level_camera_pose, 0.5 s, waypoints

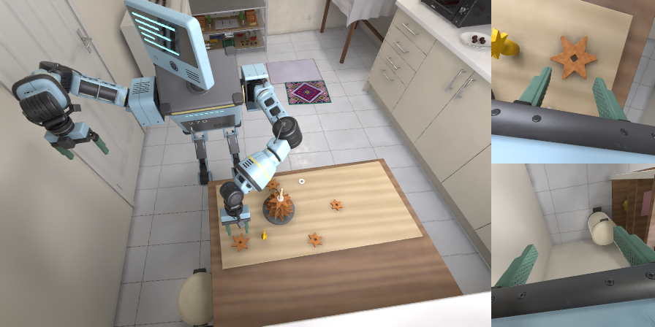R -582 617 496, 0 100 0, 99 0 16, 110. L -76 943 322, 5 94 -34, -99 0 -14, 61. Base. Camera 1769, -4 82 57, 100 5 0
R355654374500600500599500516110 L481736330505594466401500486061 B500500500

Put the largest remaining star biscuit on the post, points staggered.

L479746330506594466402500482061
